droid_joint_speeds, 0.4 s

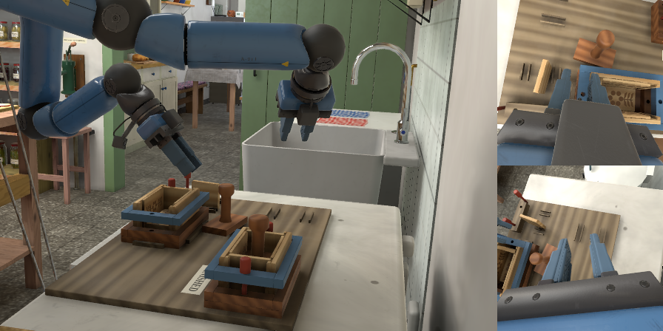R joints -16 65 26 43 -95 86, 658 111 208, -26 63 -74, 92 38 0, 30. L joints -23 -16 134 -14 -77 19, 446 118 120, 68 -4 -73, -4 -100 1, 28. Torso joints 712. Base. Camera 825 -974 397, -22 95 -23, 97 24 4

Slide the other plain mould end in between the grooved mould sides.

[0.00, 0.00, 0.01, 0.00, 0.00, 0.00, 0.68, 0.75, -0.04, -0.08, 0.65, 0.19, -0.86, 0.70, 0.000, 0.000, 0.000, 0.000]
